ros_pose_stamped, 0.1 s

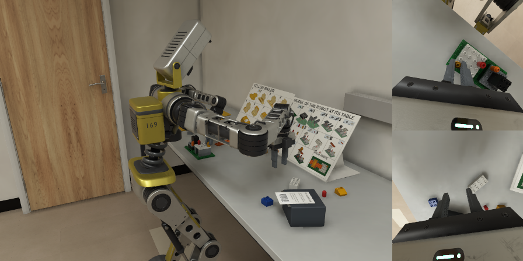R 370 -331 112, 0 0 -100, 99 15 0, 40. L 260 106 73, -37 -17 -91, -40 91 -1, 14. Base. Camera -345 -1291 644, 34 89 -32, 93 -37 -4
right_pose: {position: {x: 0.3697, y: -0.3306, z: 0.1117}, orientation: {x: 0.651, y: 0.759, z: 0.001, w: 0.000}}
right_gripper: {position: 0.0403}
left_pose: {position: {x: 0.2603, y: 0.1059, z: 0.0729}, orientation: {x: 0.201, y: -0.958, z: 0.049, w: 0.201}}
left_gripper: {position: 0.0143}
base: {forward: 0.0000, left: 0.0000, turn_left: 0.000}

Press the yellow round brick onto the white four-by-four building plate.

right_pose: {position: {x: 0.3702, y: -0.3304, z: 0.1120}, orientation: {x: 0.651, y: 0.759, z: 0.001, w: 0.000}}
left_pose: {position: {x: 0.2603, y: 0.1058, z: 0.0709}, orientation: {x: 0.202, y: -0.958, z: 0.045, w: 0.201}}
left_gripper: {position: 0.0243}
base: {forward: -0.0002, left: 0.0000, turn_left: 0.000}
